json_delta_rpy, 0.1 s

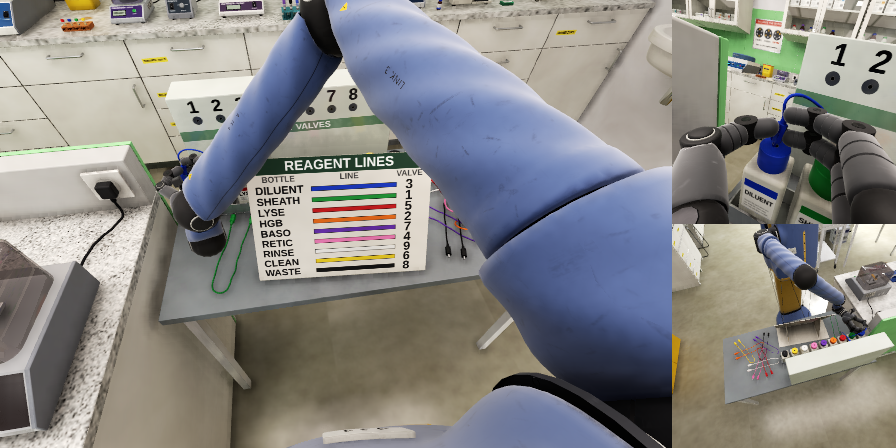R 859 198 967, 98 22 3, 21 -97 15, 4, tips 0 -17 159, 15 9 163, -15 9 162. Base. Camera 126 -23 1510, 62 -16 -77, -25 -97 0

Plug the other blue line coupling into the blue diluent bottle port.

{"arm": {"position": {"x": 0.6, "y": 0.3, "z": -1.0}, "grip": 0.00}}
